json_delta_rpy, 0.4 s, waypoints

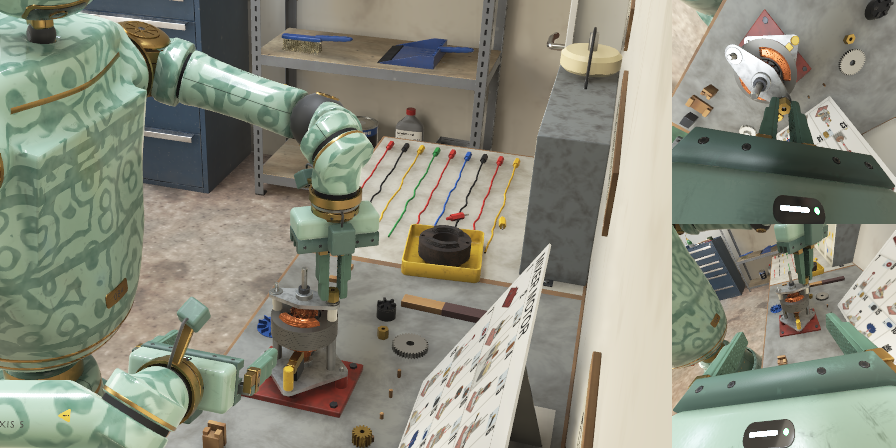R 432 -223 211, -4 95 -30, 100 4 0, 110. L 491 12 170, 0 -1 -100, 83 56 -1, 15. Base. Camera 818 -995 823, -27 84 -46, 95 32 2

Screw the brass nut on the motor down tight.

{"right": {"position": {"x": 0.0, "y": 0.5, "z": 0.0}}, "left": {"position": {"x": 0.0, "y": 0.6, "z": -0.6}, "rotation": {"roll": 0.3, "pitch": -0.1, "yaw": -24.4}, "grip": 0.23}, "base": {"forward": 0.0, "left": 0.1, "turn_left": 0.0}}
